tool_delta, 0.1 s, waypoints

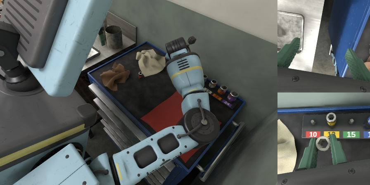R 217 528 607, 33 81 49, 82 1 -57, 24. L -226 518 808, 4 100 3, 66 0 -75, 88. Base. Camera 761, 1 78 63, 100 -1 0

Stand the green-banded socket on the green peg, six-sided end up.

R512552519496500505478 L501500500 B500501500
